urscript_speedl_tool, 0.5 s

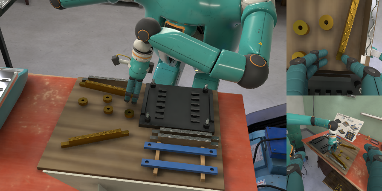R -126 407 1120, 42 32 -85, -83 -23 -50, 126, tips 0 -75 146, 12 74 147, -12 74 147. L -13 692 856, -18 98 2, 12 0 99, 30, tips 0 24 145, 12 -23 147, -12 -23 147. Base. Camera 725, 2 63 78, 100 -3 0

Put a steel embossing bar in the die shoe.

speedl(in_tool([0.000, 0.000, 0.000, 0.00, 0.00, 0.00]), a=5) # right
rq_move(0) # right
set_thumb([0.000, 0.000, 0.000]) # right
set_index([0.000, 0.000, 0.000]) # right
set_middle([0.000, 0.000, 0.000]) # right
speedl(in_tool([0.023, 0.004, -0.086, 0.00, 0.00, 0.00]), a=5) # left
rq_move(202) # left
set_thumb([0.000, 0.003, 0.000]) # left
set_index([0.000, 0.005, -0.001]) # left
set_middle([0.000, 0.005, -0.001]) # left
set_base([0.000, 0.000, 0.000])
